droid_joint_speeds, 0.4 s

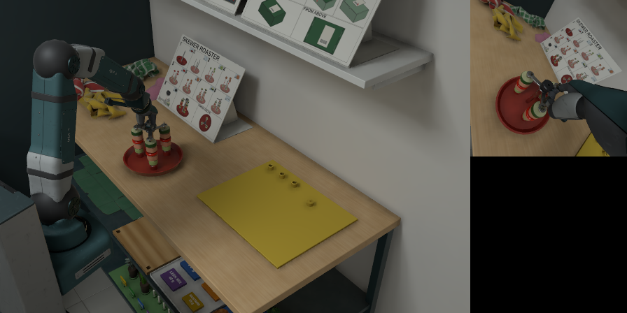R joints -17 12 119 19 0, 519 155 158, -13 -4 -99, 95 29 -14, 0, tips 33 78 94, 25 108 122, 5 40 64. Torso joints 659. Base. Camera -461 -941 1081, 66 49 -57, 60 -80 0

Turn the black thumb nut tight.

[-0.08, -0.02, 0.03, -0.02, 0.00, 1.00, 0.000, 0.000, 0.000, 0.004, 0.007, 0.000, 0.000, 0.000, 0.000, 0.000, -0.001, 0.000, 0.002]
